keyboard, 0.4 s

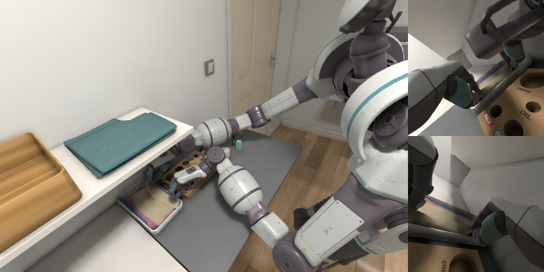R -322 702 665, -44 86 -25, -76 -50 -42, 0, tips 21 55 151, 29 67 153, 6 67 153. L -187 698 560, -44 87 -25, 75 50 43, 0, tips 21 -55 151, 30 -67 153, 6 -68 153. Base. Camera 755, -5 57 82, 100 9 0

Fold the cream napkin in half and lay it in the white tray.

R> d8 f4 w9 l1 L> d8 f6 w8 l1
